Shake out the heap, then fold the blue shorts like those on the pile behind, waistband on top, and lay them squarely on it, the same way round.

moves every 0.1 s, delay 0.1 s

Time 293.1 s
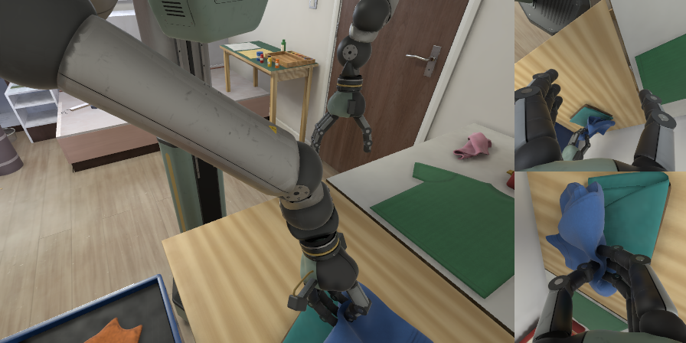C537 R534627312535591480427540555005t500491643i523504644m500514647r477506645e450514313 L551603409499598483600500495121t500571645i523431647m500431646r477431647e591502478

hold
hold
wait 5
R498501504499500500500
R495503507498500499500
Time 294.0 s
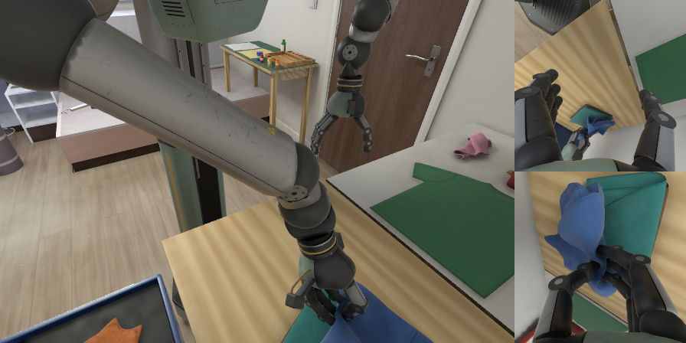C537 R534628312535591478427541555005t500491643i523504644m500514647r477506645e450515313 L551603409499598483600500495121t500571645i523431647m500431646r477431647e591502478

R492506510497500498500
R490508511497500498500
R490509511496500498500
R490510511496500498500
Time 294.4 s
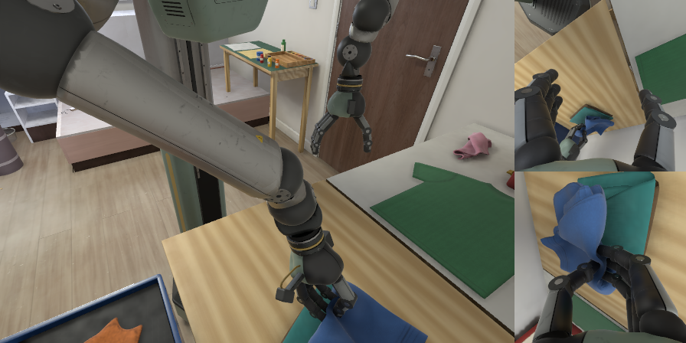C537 R531631316537589475428545553005t500491643i523504644m500514647r477506645e448517313 L551603409499598483600500495121t500571645i523431647m500431646r477431647e591502478

R491510510497500498500e500504501
R491510509497499497500
R491510509497499497500
R490511508498500497500
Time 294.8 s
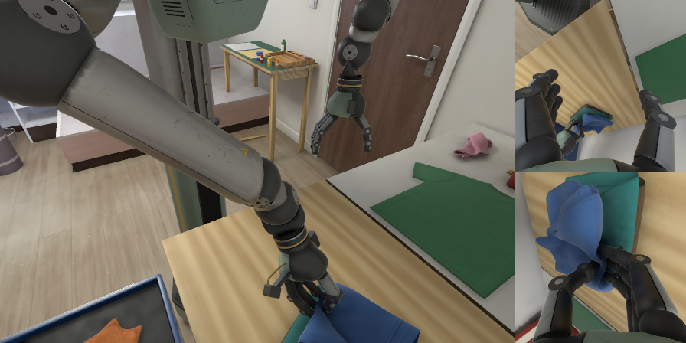C537 R527636319540587471429550551005t500491643i523504644m500514647r477506645e447519314 L551603409499598483600500495121t500571645i523431647m500431646r477431647e591502478

R493509506498500497500
R495507504
R498503503
hold
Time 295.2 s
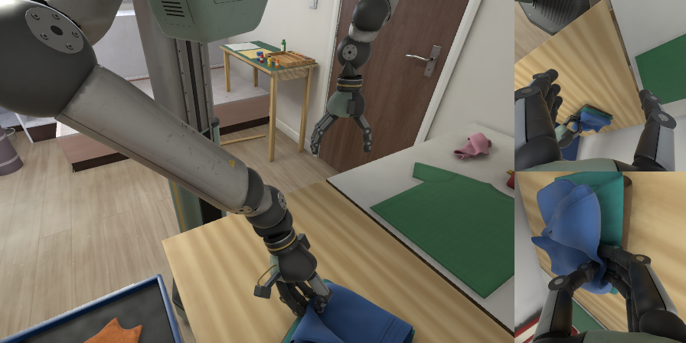C537 R524640321543585469431553550005t500491643i523504644m500514647r477506645e445522315 L551603409499598483600500495121t500571645i523431647m500431646r477431647e591502478

R499499502
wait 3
R499499502
R498498502t500510496i500499500m500489497r500498499
R498498503t500501499i500505501m500495498r500503500
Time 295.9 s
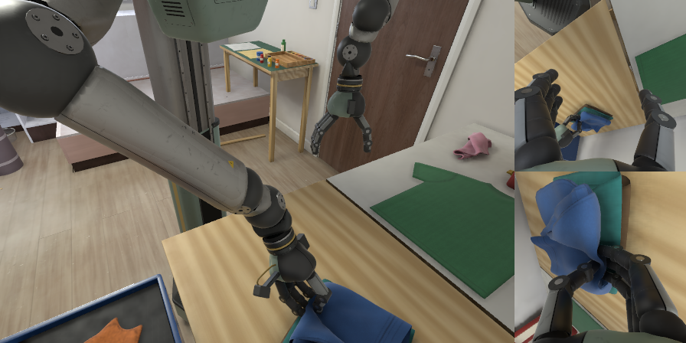C537 R524640321543585469431553550005t500491643i523505644m500514647r477506645e445522315 L551603409499598483600500495121t500571645i523431647m500431646r477431647e591502478

R498498503t500496501i500507502m500498499r500506501
R498497503t500491501i500510502m500502499r500510502
R498497502t500494501i500506501m500499499r500506501
R499497502t500492501i500506500m500503499r500506501
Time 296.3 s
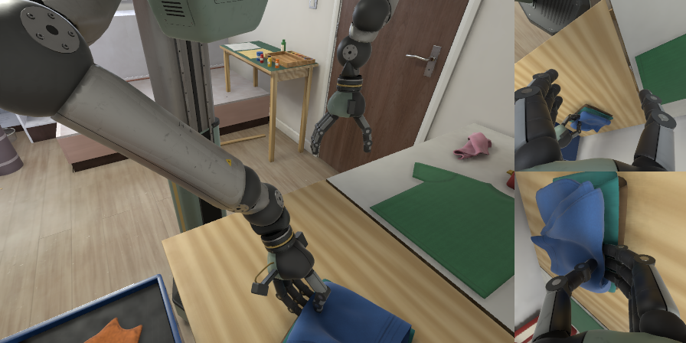C537 R523639322543585469431553550011t500485644i523513646m500515647r477513646e444522315 L551603409499598483600500495121t500571645i523431647m500431646r477431647e591502478

R499497502t500497500i500502500m500502500r500502500
R498497502t500496500i500504500m500505500r500505500
R498498502t500499500i500502500m500502500r500502500
R498498502t500496500i500505500m500505500r500505500
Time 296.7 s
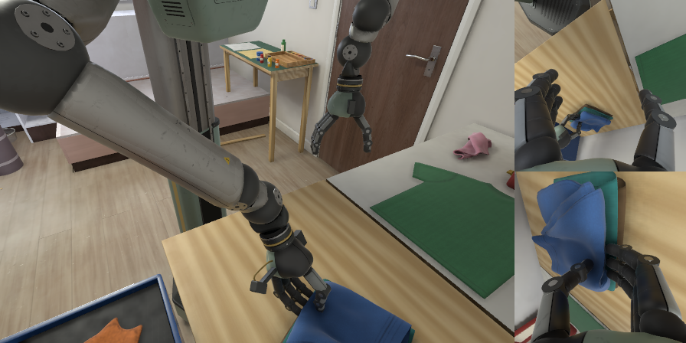C537 R523638322543585469431553550019t500480645i523517646m500518646r477517646e444521314 L551603409499598483600500495121t500571645i523431647m500431646r477431647e591502478

R498498502t500498500i500502500m500502500r500502500
R498497502t500495500i500505500m500505500r500505500
R498497503t500498500i500502500m500502500r500502500
R497497503t500496500i500505500m500504500r500504500
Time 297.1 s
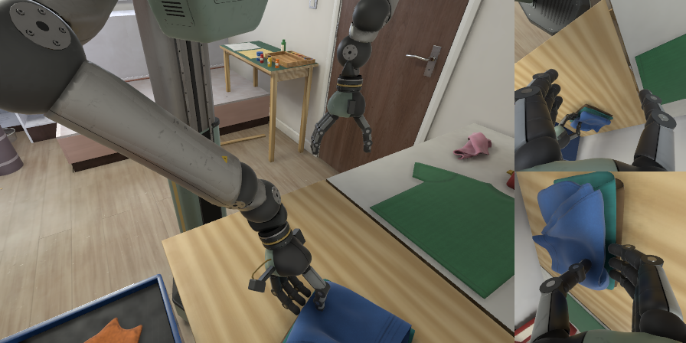C537 R522638323543585469431553550027t500477645i523521646m500522646r477521646e443521314 L551603409499598483600500495121t500571645i523431647m500431646r477431647e591502478

R497496503t500498500i500502500m500501500r500502500
R498493502t500495500i500504500m500504500r500505500
R499490502500500501500t500498500i500501500m500502500r500502500
R499486501501500502500t500496500i500504500m500505500r500504500
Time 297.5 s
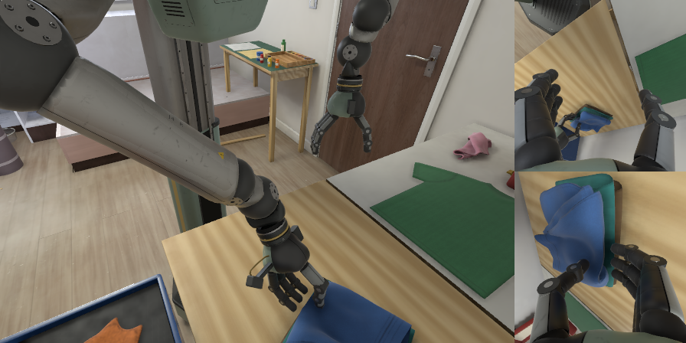C537 R521636323543585469431553550033t500473645i523525647m500525646r477525647e442520314 L551603409499598483600500495121t500571645i523431647m500431646r477431647e591502478

R499483501502500502500t500498500i500502500m500502500r500501500
R498482500502501502500t500495500i500505500m500504500r500504500
R498482500502500503500t500498500i500501500m500501500r500501500
R499483498502499504500t500496500i500504500m500504500r500504500
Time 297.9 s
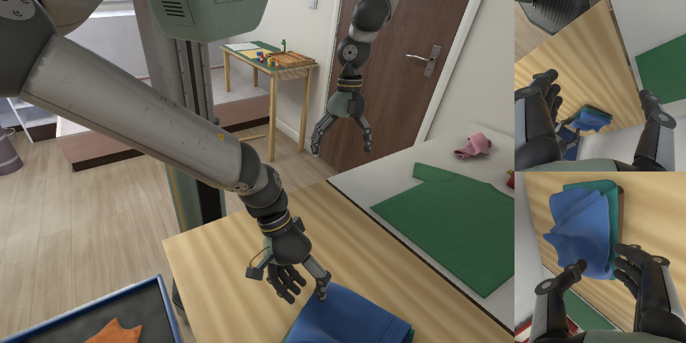C537 R520629323540587471429549551040t500470645i523529647m500528647r477528647e439517313 L551603409499598483600500495121t500571645i523431647m500431646r477431647e591502478

R500486496503498505500t500499500i500501500m500501500r500502500
R503486490503497506500t500496500i500504500m500505500r500505500
R506486485503497506500t500498500i500501500m500501500r500501500
R509487480503497506500t500495500i500504500m500504500r500504500
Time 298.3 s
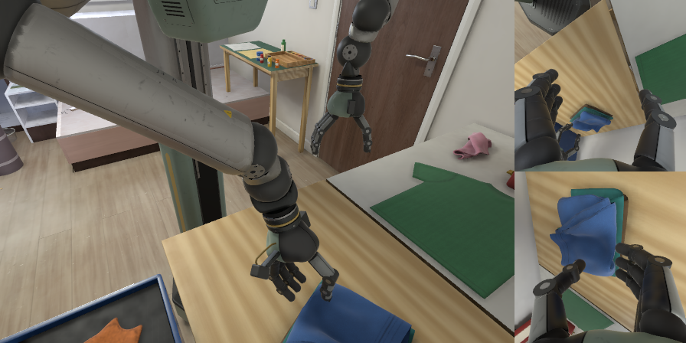C537 R521623320534591476424541550046t500467645i523531647m500532647r477532647e439512312 L551603409499598483600500495121t500571645i523431647m500431646r477431647e591502478

R512488476503497507500t500498500i500501500m500501500r500501500
R515489471502496507500t500496500i500505500m500504500r500504500e522490498
R516490469502496506500t500499500i500502500m500502500r500501500
R517491467502497506500t500495500i500505500m500505500r500504500
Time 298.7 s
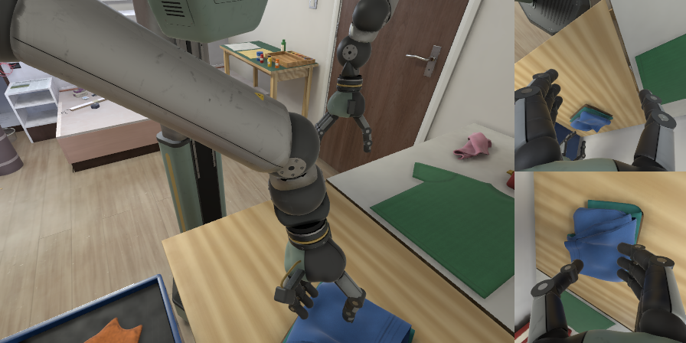C537 R527619308526595482418532547052t500464645i523534647m500534646r477534647e445508311 L551603409499598483600500495121t500571645i523431647m500431646r477431647e591502478

R516493470502498505500t500498500i500501500m500501500r500501500
R513495476502498504500t500495500i500504500m500504500r500505500
R508497483501498503500t500493500i500506500m500507500r500507500
R504498491t500490500i500510500m500510500r500510500
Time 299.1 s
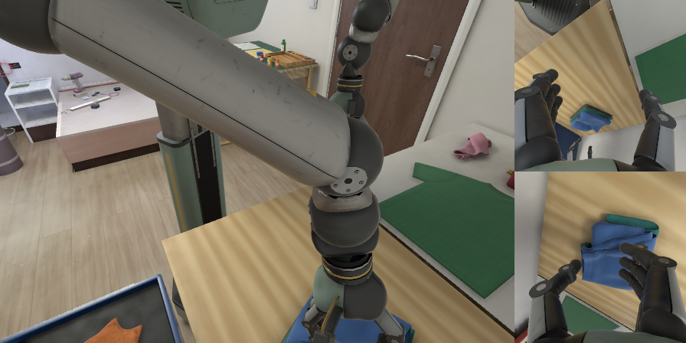C537 R533617295520597486414524545059t500461645i523538647m500538647r477538647e454507312 L551603409499598483600500495121t500571645i523431647m500431646r477431647e591502478

R501498498t500489500i500511500m500511500r500511500
Rt500488500i500512500m500511500r500512500
Rt500491500m500509500
Rt500494500m500505500
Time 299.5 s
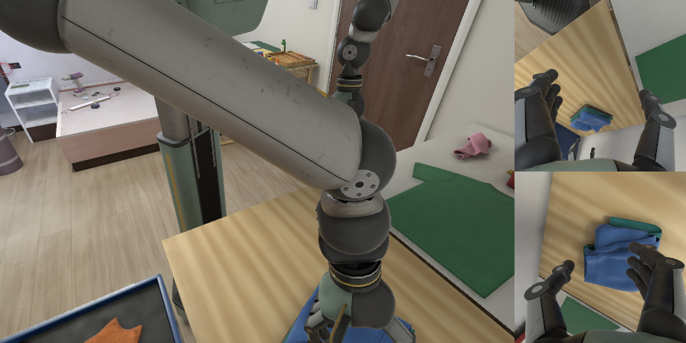C537 R534617294520597486414524545084t500449645i523551647m500551647r477551647e456507312 L551603409499598483600500495121t500571645i523431647m500431646r477431647e591502478

hold
hold
R499499503500497501500
R499499505500493501500i500501500r500501500
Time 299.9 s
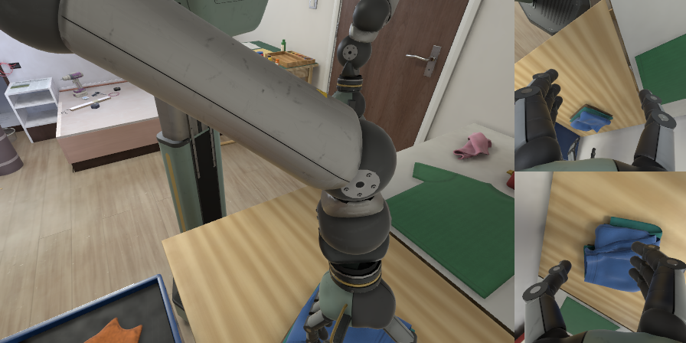C537 R534617294520597486414524544091t500445645i523553647m500554647r477554647e456507312 L551603409499598483600500495121t500571645i523431647m500431646r477431647e591502478

R499499508500489502500t500498500i500502500m500502500
R498499510500486503500i500501500m500501500r500501500
R499500511500484503500i500502500m500502500r500502500
R499501512500482504500t500498500
